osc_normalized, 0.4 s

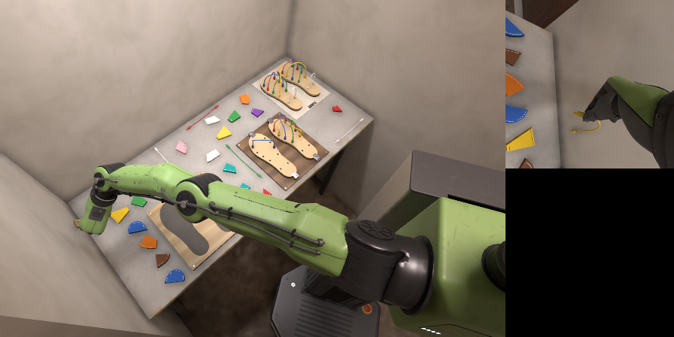R 76 -846 208, -7 -57 -82, 98 11 -17, 0, tips 16 42 126, 17 56 127, 7 44 68, -10 41 60. Base. Camera 245 -312 1105, -47 -14 -87, -30 95 1

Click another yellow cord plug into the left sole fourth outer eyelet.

[0.074, 0.116, 0.041, -0.011, 0.035, 0.392, 1.00, 0.000, 0.000, 0.000, 0.000, 0.000, 0.000, 0.000, 0.000, 0.000, 0.000, 0.000, 0.000, 0.000, 0.000, 0.000]
